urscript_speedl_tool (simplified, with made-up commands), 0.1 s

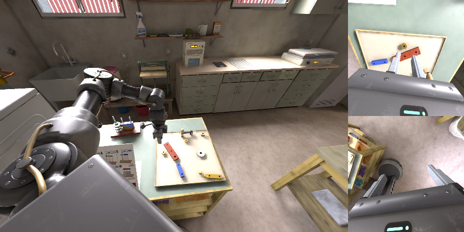R 613 343 -26, 0 100 0, 82 0 -57, 110. L -83 591 453, 0 100 0, 7 0 100, 29. Base. Head 35 41. Camera 1545, 0 66 75, 100 0 0

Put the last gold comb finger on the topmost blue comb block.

right: speedl(in_tool([0.000, 0.000, 0.000, 0.00, 0.00, 0.00]), a=5)
right: rq_move(0)
left: speedl(in_tool([-0.216, -0.092, 0.036, -0.03, 0.03, -0.01]), a=5)
left: rq_move(187)
set_base([0.000, 0.000, 0.00])
set_head([0.00, 0.00])
